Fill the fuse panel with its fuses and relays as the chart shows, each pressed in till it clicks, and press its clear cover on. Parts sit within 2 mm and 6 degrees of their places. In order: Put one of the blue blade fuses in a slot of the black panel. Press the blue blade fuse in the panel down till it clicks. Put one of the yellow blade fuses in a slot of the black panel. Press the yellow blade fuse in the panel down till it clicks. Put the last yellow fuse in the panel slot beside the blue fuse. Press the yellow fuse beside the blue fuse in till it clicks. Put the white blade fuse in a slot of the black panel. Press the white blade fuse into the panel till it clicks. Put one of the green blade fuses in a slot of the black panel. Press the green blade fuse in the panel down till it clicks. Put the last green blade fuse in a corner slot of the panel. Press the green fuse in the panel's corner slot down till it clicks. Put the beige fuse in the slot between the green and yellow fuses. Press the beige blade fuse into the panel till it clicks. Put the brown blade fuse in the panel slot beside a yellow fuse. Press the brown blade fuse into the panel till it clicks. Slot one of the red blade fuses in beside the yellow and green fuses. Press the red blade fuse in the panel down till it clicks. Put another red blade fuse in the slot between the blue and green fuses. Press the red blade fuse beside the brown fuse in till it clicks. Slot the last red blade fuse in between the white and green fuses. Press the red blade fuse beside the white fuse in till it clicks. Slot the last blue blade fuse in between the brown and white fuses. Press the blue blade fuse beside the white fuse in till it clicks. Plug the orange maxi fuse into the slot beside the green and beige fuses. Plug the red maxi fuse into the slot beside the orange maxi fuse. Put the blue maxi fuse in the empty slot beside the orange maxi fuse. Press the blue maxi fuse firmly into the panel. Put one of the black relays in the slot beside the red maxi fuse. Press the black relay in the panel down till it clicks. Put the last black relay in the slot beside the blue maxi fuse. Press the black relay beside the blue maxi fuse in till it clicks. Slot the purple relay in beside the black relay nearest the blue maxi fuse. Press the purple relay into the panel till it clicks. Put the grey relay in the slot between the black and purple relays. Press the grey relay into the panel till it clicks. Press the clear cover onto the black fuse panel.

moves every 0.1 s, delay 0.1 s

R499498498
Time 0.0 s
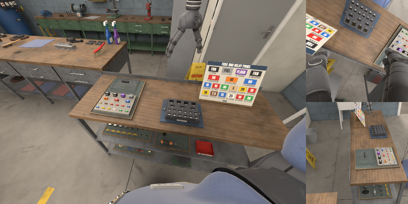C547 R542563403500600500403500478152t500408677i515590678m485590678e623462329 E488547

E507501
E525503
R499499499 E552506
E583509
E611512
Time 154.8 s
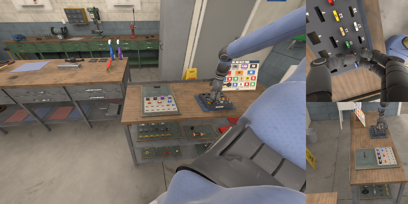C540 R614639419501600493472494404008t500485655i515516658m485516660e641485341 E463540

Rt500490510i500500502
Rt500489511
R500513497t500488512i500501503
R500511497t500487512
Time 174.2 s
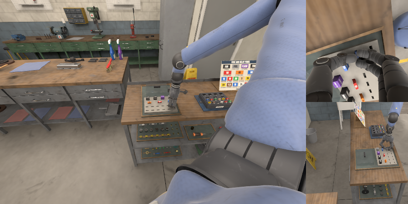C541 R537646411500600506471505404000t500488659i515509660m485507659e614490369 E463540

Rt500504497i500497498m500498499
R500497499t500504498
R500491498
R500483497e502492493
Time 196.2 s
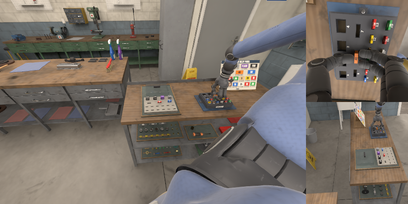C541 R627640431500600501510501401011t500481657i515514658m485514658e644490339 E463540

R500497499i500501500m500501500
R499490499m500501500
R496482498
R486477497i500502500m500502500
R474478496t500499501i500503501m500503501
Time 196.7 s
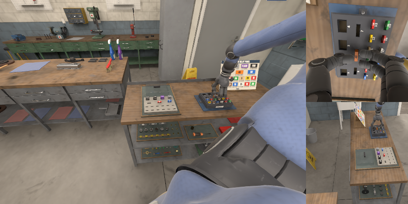C541 R625635431500600501510501401011t500482657i515515659m485515659e643486337 E463540

R462487495
R454495495t500499501i500502501m500502501
R450499495t500499501i500501501m500501501
R448499495
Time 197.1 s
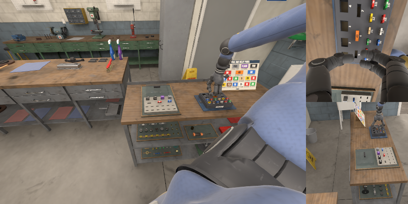C541 R608630429500600501510501401014t500481658i515518659m485518659e641486339 E463540

R447499494
R447498494
R447499493
R447499494e488511523
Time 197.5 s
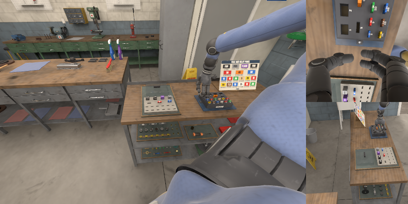C541 R586630427500600501510501401015t500480658i515518660m485518660e638490347 E463540

R448499494e485509524
R447499494
R447499494
R447499494
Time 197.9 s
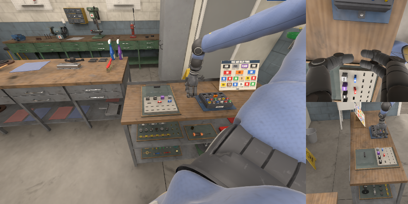C541 R563631424501600501510501401015t500480658i515518660m485518660e630492357 E463540

R447498494
R447498494
R447498494
R448499494
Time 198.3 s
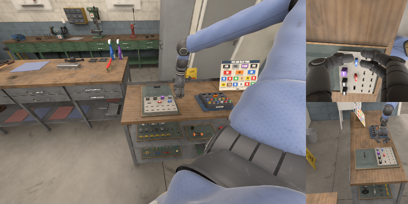C541 R540631422501600501510501401015t500480658i515518660m485518660e615490367 E463540

R449498494
R452500494
R460507495
R469515496
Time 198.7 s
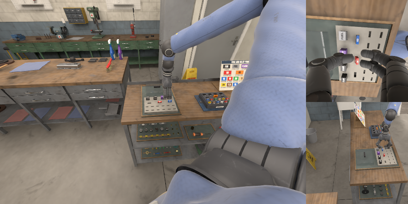C541 R519631419501600501510501400015t500480658i515518660m485518660e598486376 E463540

R483518498
R494515499500500501500
R501508499
hold
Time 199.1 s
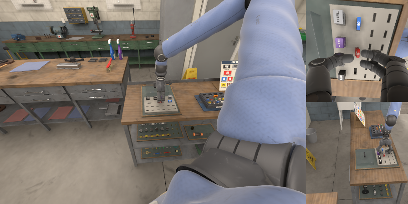C541 R513638419501600500510500400015t500480658i515518660m485518660e593488379 E463540

hold
hold
hold
hold
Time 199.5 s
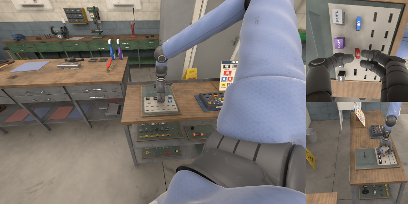C541 R513639419500600501510501400015t500480658i515518660m485518660e593489380 E463540

hold
hold
R500498498
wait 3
R500501496
R501503494500501500500
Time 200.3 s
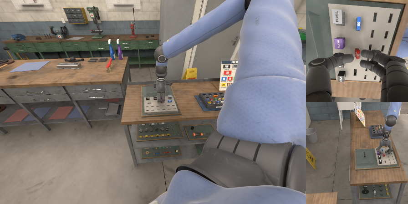C541 R513639418500600501510501400015t500480658i515518660m485518660e594489380 E463540

R501506495
R500507498
R499506500
R499503502
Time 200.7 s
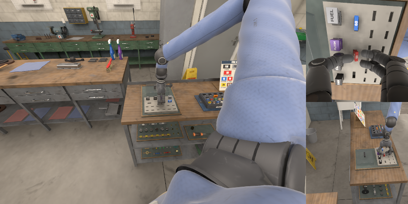C541 R513643418500600500509500400015t500480658i515518660m485518660e593491381 E463540

R500501502
R500501501
R500501500
hold
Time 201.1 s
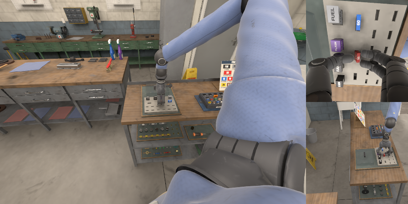C541 R513644419500600500509500400015t500480658i515518660m485518660e592491381 E463540

hold
Rt500504500i500496500m500496500
Rt500505500i500495500m500495500
Ri500495500m500495500
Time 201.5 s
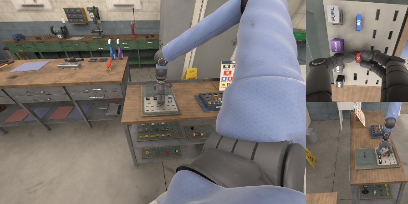C541 R513644419500600500509500400012t500482658i515517660m485517660e592492381 E463540

Rt500504500i500495500m500501500
Rt500498500i500495500
Rt500502498i500497498m500497498
Rt500509494i500492495m500489495
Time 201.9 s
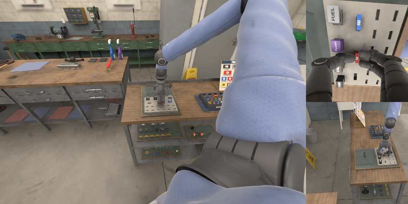C541 R513644419500600500509500400007t500484659i515512661m485516660e592491381 E463540

Rt500517489i500488492m500484492
Rt500518488i500487491m500485492
Rt500518489i500485492m500485493
hold
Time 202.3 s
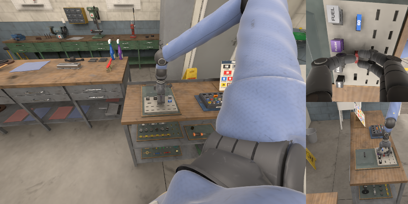C541 R513644419500600500509500400002t500486657i515511659m485512659e592492381 E463540

hold
Rm500485492
R500497498
R500492498
R500485499
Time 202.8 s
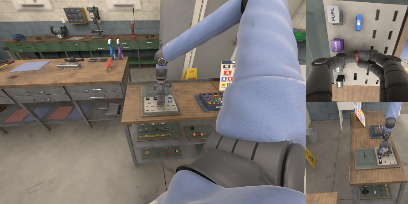C541 R513643419500600500509500400002t500486658i515511660m485511659e593491381 E463540

R500478499
R500473498
R504469498
R510468500
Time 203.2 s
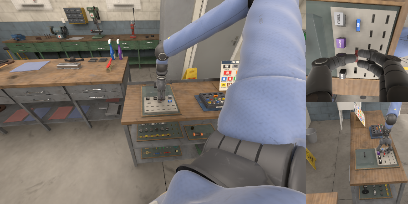C541 R513634419500600501509501400002t500487658i515511660m485511660e595488378 E463540

R523478501
R535490502
R545496503
R550498504499500499500
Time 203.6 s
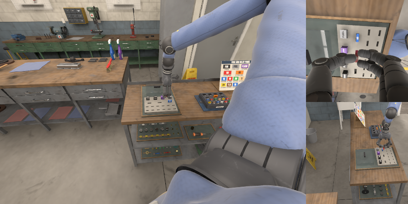C541 R528627421499600500509500400002t500487658i515511660m485511660e610486369 E463540

R552498503
R552498503
R552498503
R553498504e529507479
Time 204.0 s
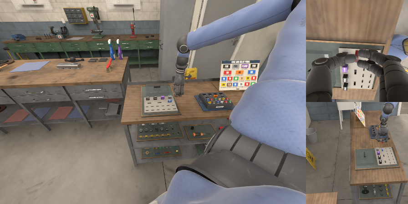C541 R550627423499600499509499400002t500487658i515511660m485511660e626492360 E463540

R553498504e524503479
R553498504e520501480
R553498504e517498480
R553497504500500499500
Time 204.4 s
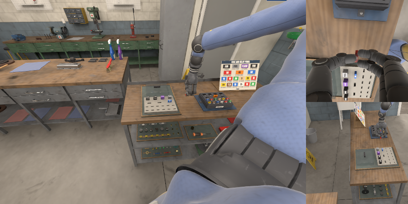C541 R573627425499600499509499400002t500487658i515511660m485511660e637492350 E463540

R553497504
R552498503
R551498503
R549499503500500499500
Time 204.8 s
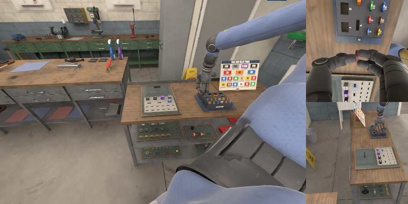C541 R595627428499600499509499400002t500487658i515511660m485511660e642489341 E463540

R543503502
R534508502
R520512501500500499500
R507513500
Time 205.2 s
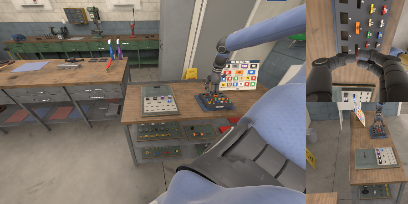C541 R610631430499600498509498400002t500487658i515511660m485511660e643489339 E463540

R501508499
hold
hold
hold
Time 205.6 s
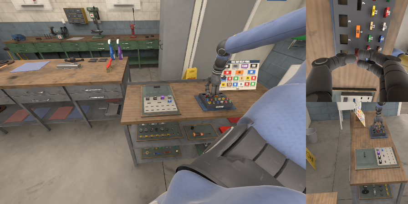C541 R611633430500600498509498400002t500487658i515511660m485511660e644490340 E463540

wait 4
R499498498
hold
hold
hold
R501499499501500502500
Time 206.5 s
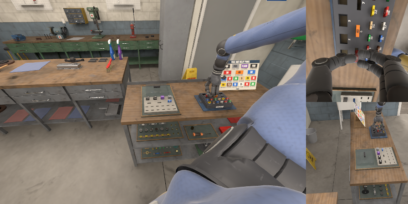C541 R610633430500600498509498400002t500487658i515511660m485511660e644490340 E463540

R501500499502501504500t500518487i500486492m500485490
R501503499
R501506498
R500506499
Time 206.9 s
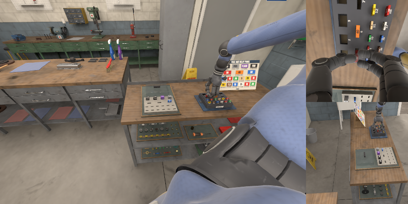C541 R611634430497600500509500400002t500487658i515511660m485511659e646492338 E463540

R499506499
R499507498
R500508498
R500512497
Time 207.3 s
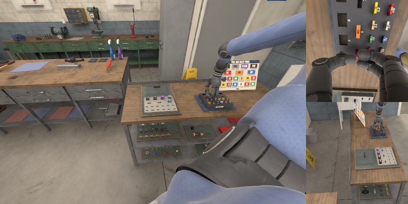C541 R611636430497600500509501400002t500487658i515511659m485511659e646493340 E463540

R500515497i500485491m500485491
R500514498
R499514498
hold
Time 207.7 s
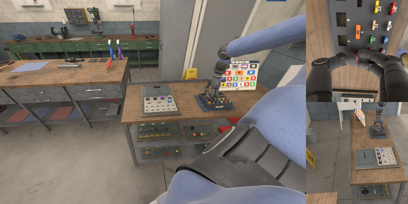C540 R611638431497600501509501400002t500486657i515511659m485512658e647495341 E463540

hold
R499507498
R499500498t500513493i500488495m500488495
R499499498t500505497i500496498m500496498
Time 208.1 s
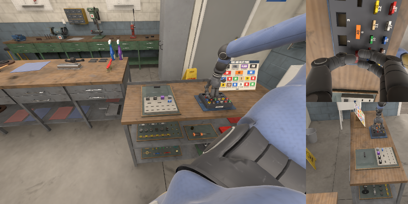C540 R611638431496600500509501400002t500487657i515511659m485512658e647494341 E463540

Rt500499500i500501500m500501500
R499500498t500497499i500502499m500502499
Rt500496500i500504500m500504500
Rt500496500
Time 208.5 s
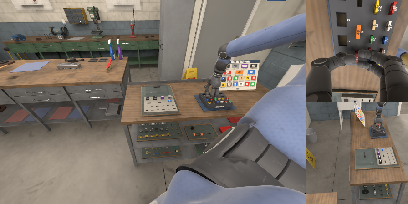C541 R611638430497600500509500400006t500484656i515513658m485513658e646494340 E463540

Ri500504500
Rt500498501i500503501m500503501
R500496498
R498489498t500498501i500502501
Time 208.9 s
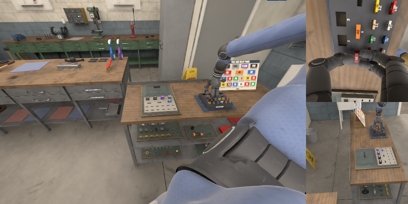C541 R611638430497600500509500400013t500481657i515517659m485517659e646494339 E463540

R493481498t500499501m500502501
R480480496502500500500t500499501
R466484495504500500500
R454492493504500500500
